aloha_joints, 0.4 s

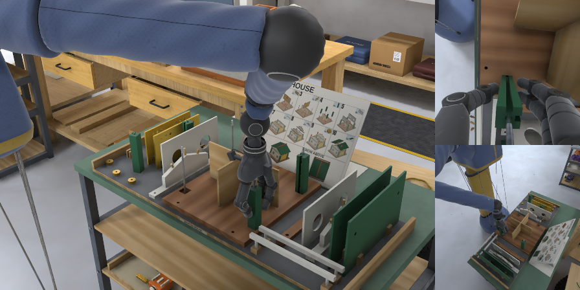R joints 87 57 -122 108 -56 -12 131, 631 -405 98, 2 2 -100, 99 12 2, 34, tips 0 -29 176, 15 28 178, -15 27 178. Torso joints 881. Base. Camera -245 -1243 968, 58 65 -49, 73 -68 -3
[1.521, 1.002, -2.128, 1.883, -0.973, -0.209, 2.280, 0.22, 0.000, -0.029, 0.176, 0.015, 0.028, 0.178, -0.015, 0.027, 0.178, 0.881, 0.000, 0.000, 0.000]

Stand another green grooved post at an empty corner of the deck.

[1.554, 1.016, -2.121, 1.912, -1.006, -0.198, 2.296, 0.26, 0.000, -0.032, 0.176, 0.015, 0.030, 0.178, -0.015, 0.030, 0.178, 0.882, 0.000, 0.000, 0.000]
